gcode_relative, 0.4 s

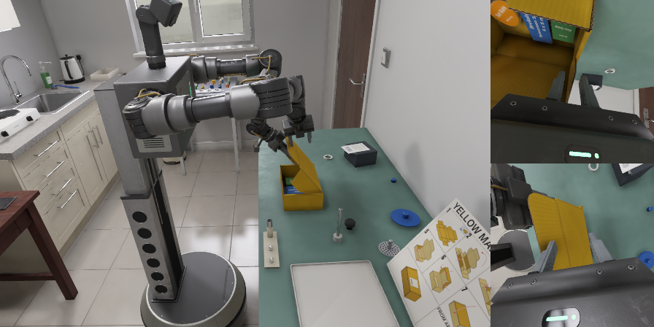R 558 28 255, 15 42 -89, 98 1 17, 60. L 529 136 143, 71 0 -71, 1 100 0, 28. Base. Camera 429 -1123 829, -7 86 -50, 100 5 -7

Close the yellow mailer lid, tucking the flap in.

T2 G91 G1 X-26.4 Y1.4 Z20.5 A0.2 B1.5 C0.5 S28.2
